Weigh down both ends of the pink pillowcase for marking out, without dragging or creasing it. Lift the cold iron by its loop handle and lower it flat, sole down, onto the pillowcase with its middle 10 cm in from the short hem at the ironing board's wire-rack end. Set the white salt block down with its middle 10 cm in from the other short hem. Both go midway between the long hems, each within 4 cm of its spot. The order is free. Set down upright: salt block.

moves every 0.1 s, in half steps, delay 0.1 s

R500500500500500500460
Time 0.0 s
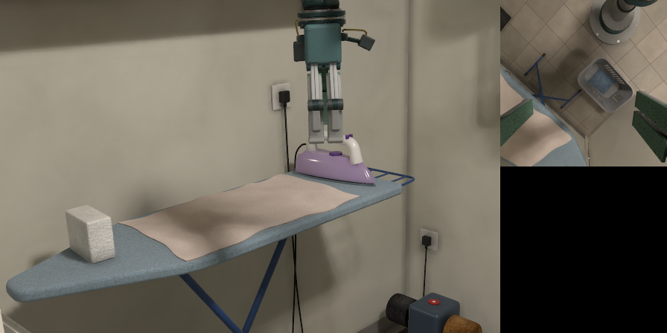C515 R533562541500600500493500400164e649424451

R488504503500504500460
R465510509500508500460
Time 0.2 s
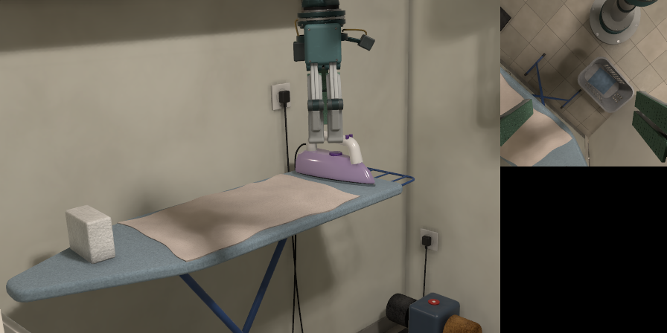C515 R532562541500600500492500400164e649424451

R438518518500512500500
R416524523500516500460
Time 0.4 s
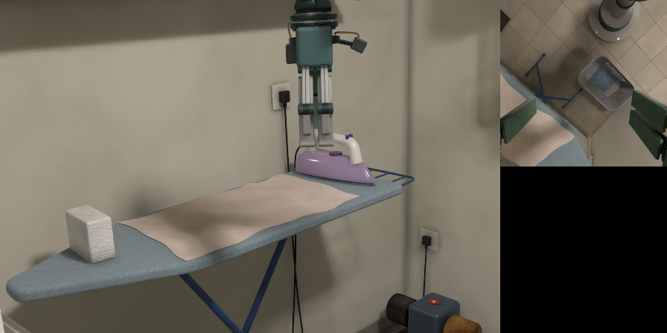C515 R527564542500600500488500401146e646424454

R402526525500518500474
R398526527499518502500
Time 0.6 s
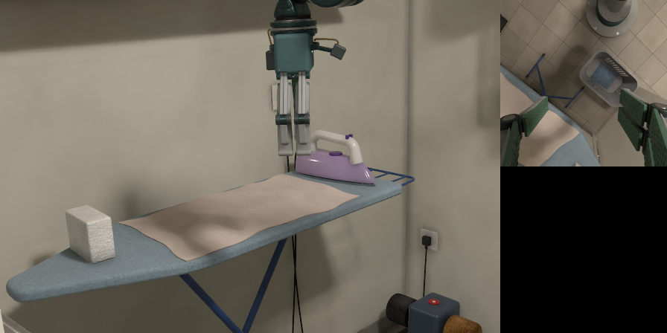C515 R517567545501600500482500402124e638425459

R398528527500518503500
R400528528500518503500
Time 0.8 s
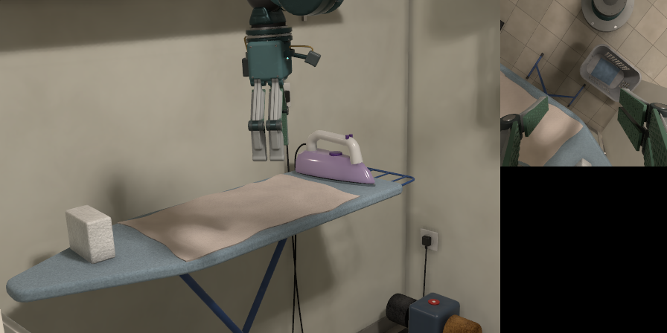C515 R506570548501600500475500403117e627427466

R400528528500518503500
R398528527502518504500
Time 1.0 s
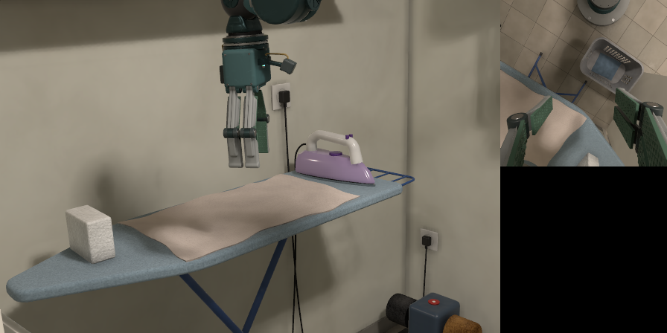C515 R495573551502600499468500405110e617430472

R398528527502520504500
R400526528502520504500
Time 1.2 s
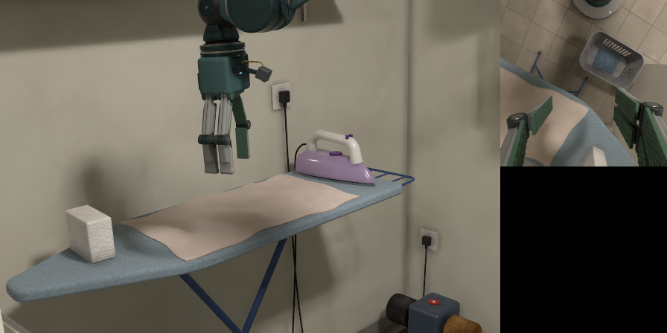C515 R483576554502600500461501408110e608434477

R397528529502518504500
R398528527502518504500
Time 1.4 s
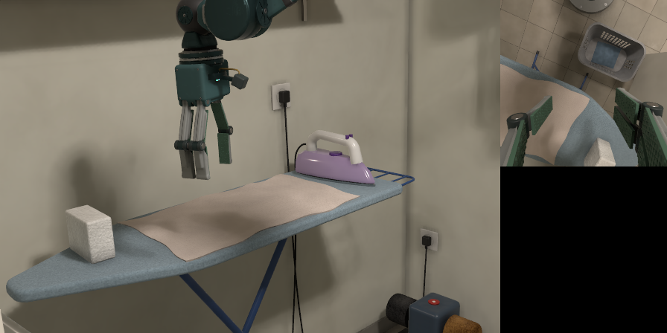C515 R472579557502600500454501411110e598438481

R400528528501518506500
R398528527501518506500
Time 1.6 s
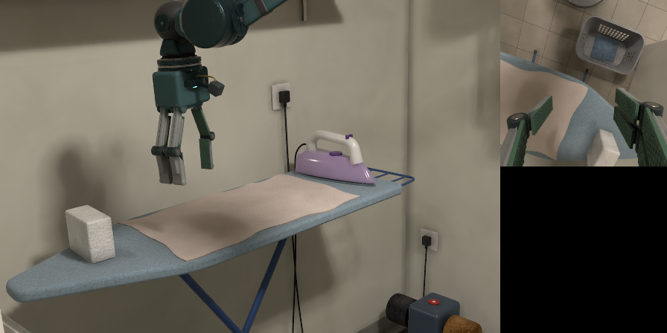C515 R461582560502600500447501415110e589443486

R398526527502518504500
R397528529502518504500
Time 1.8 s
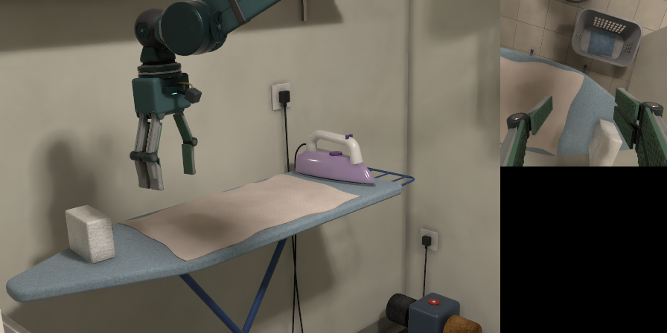C515 R449585563502600500441501419110e580450490

R400528528502518504500
R400528528502518504500
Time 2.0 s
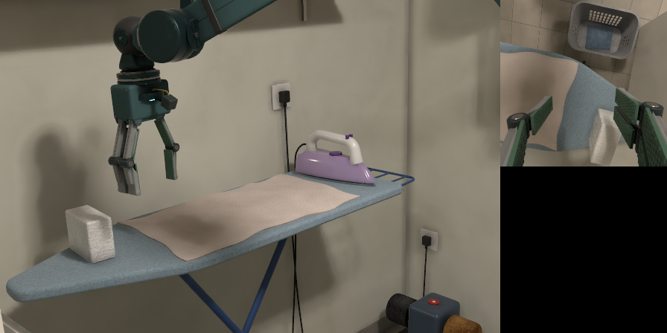C515 R438589566502600500436501423110e571457493

R397528529502520504500
R397528529501520506500
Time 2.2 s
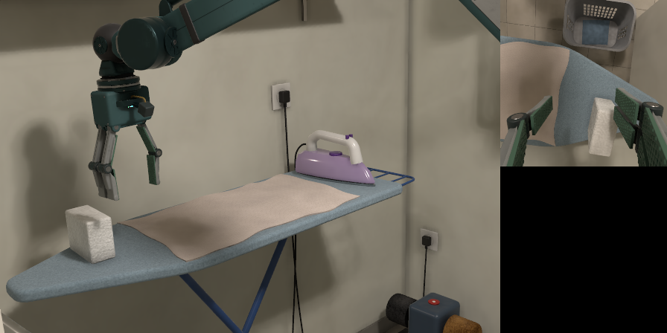C515 R427592569502600499430501428110e562465497

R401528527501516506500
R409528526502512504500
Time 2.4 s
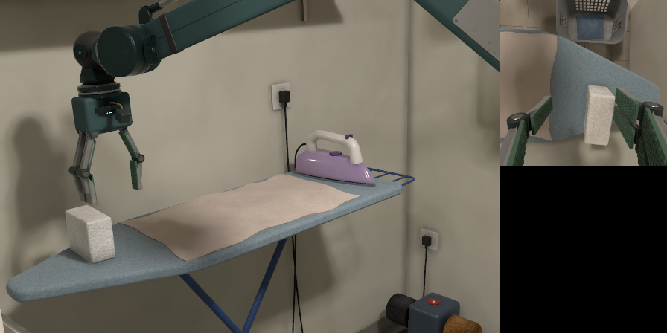C515 R415595572502600499425501434110e553475501

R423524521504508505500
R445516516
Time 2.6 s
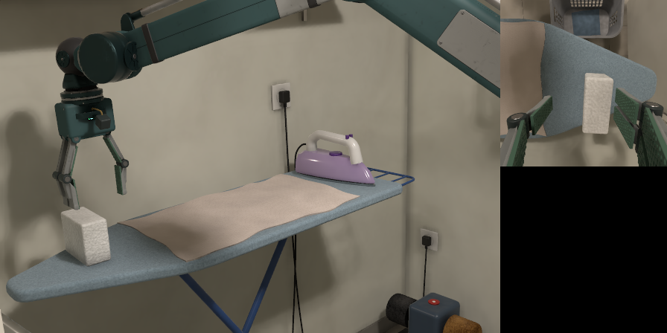C515 R406598575503600499422501437110e546486504

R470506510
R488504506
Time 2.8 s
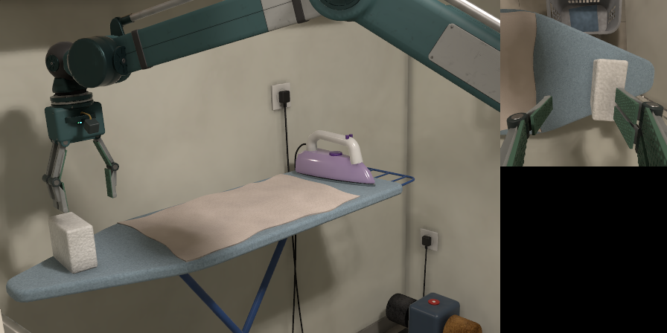C515 R401599576502600499422501438110e541493505

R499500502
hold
